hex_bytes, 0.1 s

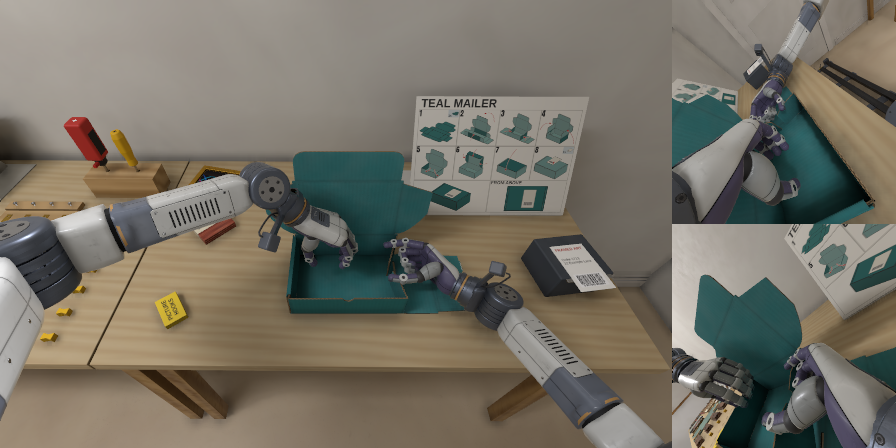R 120 576 414, -100 3 -1, -1 1 100, 49, tips 17 3 124, 15 91 125, 6 43 74, -10 40 66, -21 39 59. L -16 557 399, 0 100 0, -100 0 0, 44, tips 15 -17 124, 21 -77 125, 4 -77 125, -12 -76 121, -28 -79 109. Base. Head 0 48. Camera 651, 0 74 67, 100 0 0

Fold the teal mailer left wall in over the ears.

8008008008008008007568008008008008008008008008008008008008008008008027EF8DB8008008008A1800800800800800800800800800800800800800800800800800800800800
